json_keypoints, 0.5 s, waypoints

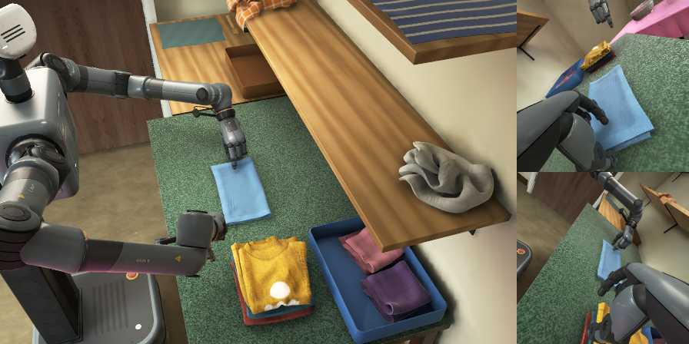R 426 -345 130, 13 -3 -99, 31 95 1, 28, tips 17 16 124, 26 77 125, 6 44 75, -13 40 67. L 577 69 29, 2 -15 -99, -16 98 -15, 27, tips 17 -17 124, 26 -76 125, 6 -43 75, -13 -41 67. Base. Camera 340 -1093 1070, 20 71 -68, 96 -28 -2
{"right": {"points": [409.9, -340.7, 249.2, 418.7, -367.8, 130.1, 433.6, -321.7, 130.6], "thumb": [17.2, 15.6, 123.7], "index": [26.3, 77.1, 124.9], "middle": [5.6, 44.0, 75.0], "ring": [-13.1, 39.8, 66.5]}, "left": {"points": [574.7, 86.7, 147.8, 573.6, 91.8, 25.7, 581.3, 46.2, 32.7], "thumb": [16.6, -16.6, 123.5], "index": [26.2, -76.1, 125.0], "middle": [5.6, -43.4, 75.0], "ring": [-13.1, -40.7, 66.7]}, "base": [0.0, 0.0, 0.000]}

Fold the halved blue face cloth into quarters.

{"right": {"points": [409.7, -340.3, 249.2, 418.4, -367.7, 130.2, 433.4, -321.3, 130.6], "thumb": [17.2, 15.3, 123.7], "index": [26.3, 77.2, 124.8], "middle": [5.6, 44.0, 74.4], "ring": [-13.3, 39.7, 66.2]}, "left": {"points": [574.0, 88.1, 137.8, 573.0, 92.8, 15.7, 580.1, 47.3, 22.7], "thumb": [16.7, -16.3, 123.5], "index": [26.4, -76.4, 125.0], "middle": [5.6, -43.2, 74.7], "ring": [-13.3, -40.6, 66.3]}, "base": [0.2, 0.0, 0.000]}
